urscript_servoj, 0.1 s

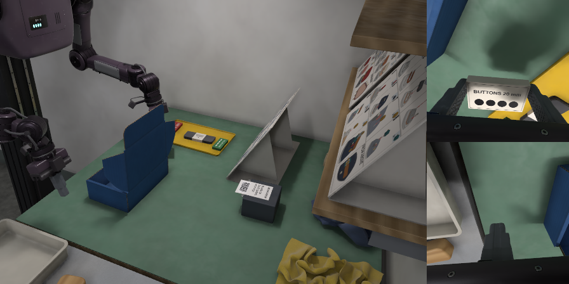R joints -26 12 9 115 -38 -65 37, 375 -267 134, 34 1 -94, -1 100 0, 0. L joints -18 9 0 107 -20 -71 56, 413 235 111, 29 1 -96, -51 85 -14, 84. Torso joints 931. Base. Camera 1123 -863 823, -35 79 -50, 90 42 4
servoj([-0.4610, 0.2057, 0.1567, 2.0119, -0.6546, -1.1334, 0.6407]) # right
rq_move(255) # right
servoj([-0.3117, 0.1586, -0.0059, 1.8623, -0.3498, -1.2342, 0.9808]) # left
rq_move(61) # left
set_torso([0.931])
set_base([0.000, 0.000, 0.0000])

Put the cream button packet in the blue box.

servoj([-0.3043, 0.1832, -0.1008, 1.8813, -0.3680, -1.2366, 0.9390]) # left
rq_move(83) # left
set_base([0.000, 0.000, 0.0003])
